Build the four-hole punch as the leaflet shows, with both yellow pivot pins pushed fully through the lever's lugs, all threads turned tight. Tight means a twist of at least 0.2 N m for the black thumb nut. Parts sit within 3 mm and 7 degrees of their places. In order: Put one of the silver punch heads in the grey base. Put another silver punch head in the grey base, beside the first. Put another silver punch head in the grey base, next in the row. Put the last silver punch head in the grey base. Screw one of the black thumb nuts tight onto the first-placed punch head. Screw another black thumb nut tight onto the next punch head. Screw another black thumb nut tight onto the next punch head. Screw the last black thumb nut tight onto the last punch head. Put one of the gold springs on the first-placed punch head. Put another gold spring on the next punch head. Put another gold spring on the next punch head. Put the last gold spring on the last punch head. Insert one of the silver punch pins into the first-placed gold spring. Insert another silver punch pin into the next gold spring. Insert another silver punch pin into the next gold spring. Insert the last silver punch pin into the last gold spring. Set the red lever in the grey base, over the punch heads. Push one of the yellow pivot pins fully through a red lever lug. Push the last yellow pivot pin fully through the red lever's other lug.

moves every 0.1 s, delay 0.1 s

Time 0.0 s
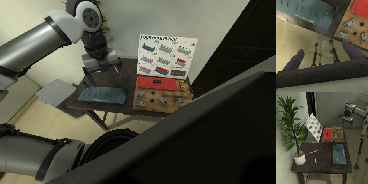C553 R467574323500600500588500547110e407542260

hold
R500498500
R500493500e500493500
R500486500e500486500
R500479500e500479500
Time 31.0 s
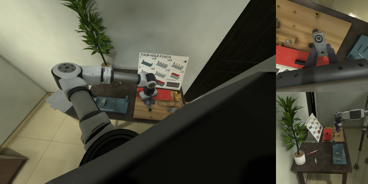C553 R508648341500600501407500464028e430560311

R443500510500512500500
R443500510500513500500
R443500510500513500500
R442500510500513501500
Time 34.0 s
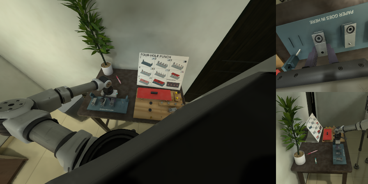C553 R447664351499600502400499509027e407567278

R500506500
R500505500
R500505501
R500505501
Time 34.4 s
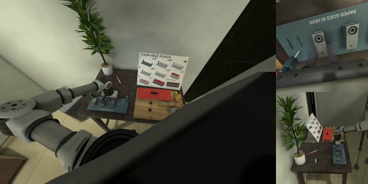C553 R447666351499600502400499509027e407569279

R500504500
hold
hold
R500501500500500500510
R500501500500500500508
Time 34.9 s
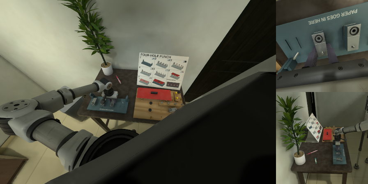C553 R447667351499600502400499509027e407569279

hold
hold
R500499500
R501492500
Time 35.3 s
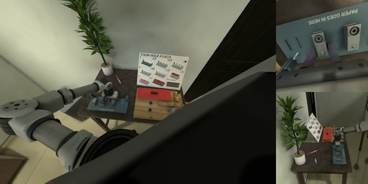C553 R447668351499600502400499509036e407569279

R502483500500501500500
R509470499500503500500
R519463497500506500500
R535470494500511500500
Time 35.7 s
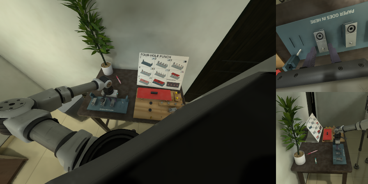C553 R451657351499600502401499513036e408563278

R548483492499515500500
R555493491499517500500
R557497492499518500500
R557499491500518499500
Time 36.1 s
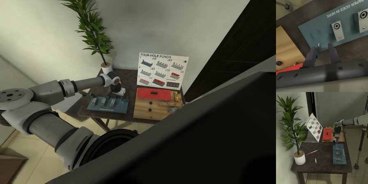C553 R471656347499600502407499536036e412564287

R557500491500518499500
R556501491500517500500e521508535
R556500491499517500500
R556500491499518500500
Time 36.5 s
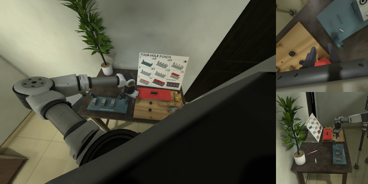C553 R492657344500600502416499555036e420567301

R556500491500518500500
R557500491500518500500
R557500491500517499500
R556500492500517499500
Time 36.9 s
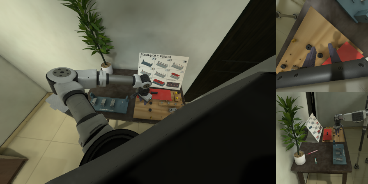C553 R515652341500600501433499574036e435565317

R556500492500518500500
R556500492499518500500
R557500491499518500500
R556500491500517500500
